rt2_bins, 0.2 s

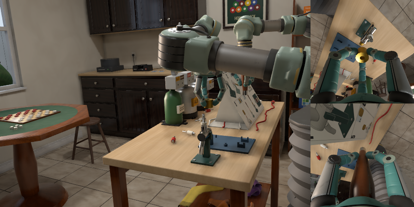R 536 -267 213, 0 0 -100, -99 -16 0, 20, tips 0 -17 145, 16 9 145, -16 9 145. L 486 75 204, 1 0 -100, 13 99 0, 25, tips 0 21 146, 18 -10 146, -18 -10 146. Base. Camera -65 847 411, 71 -67 -21, -70 -71 -7

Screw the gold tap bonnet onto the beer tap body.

0 128 128 128 128 128 128 246 128 128 128 128 128 128 128 128 128 126 141 123 128 129 147 236 128 128 128 128 128 128 128 128 128 128 128 128
